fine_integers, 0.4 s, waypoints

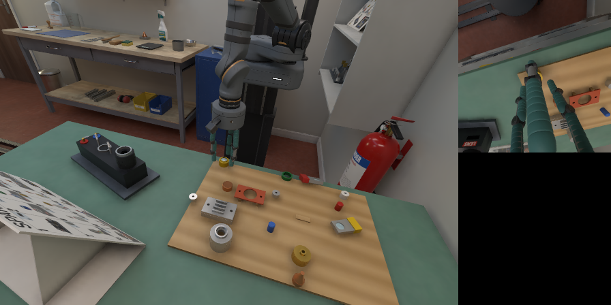R 428 -11 43, 0 -1 -100, -43 90 0, 59. Base. Camera 1008 124 507, -78 -16 -60, -26 96 8
42830,-1149,4315,6971,-30578,78,5866,0,0,0

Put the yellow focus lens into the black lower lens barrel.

42873,-1196,3338,6974,-30604,105,4978,6,-50,-1
